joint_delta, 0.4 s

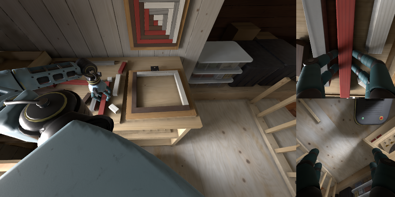R joints 117 98 -98 135 101 -105 -51, 309 -350 210, 0 0 -100, 0 100 0, 112, tips 19 -66 131, 19 66 131, -19 66 131, -19 -66 131. L joints 86 122 -107 126 -100 72 -43, 236 484 35, 0 0 -100, 67 -74 0, 27, tips 18 21 131, 19 -22 131, -19 -22 131, -19 21 131. Torso joints 603. Base. Head 38 55. Camera 108 44 552, 45 35 -82, 61 -79 0

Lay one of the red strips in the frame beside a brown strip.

Rt500500500i500500500m500500500r500500500 L502511535517515532505483t500488496i500519493m500520493r500481493 B500500500 E499500
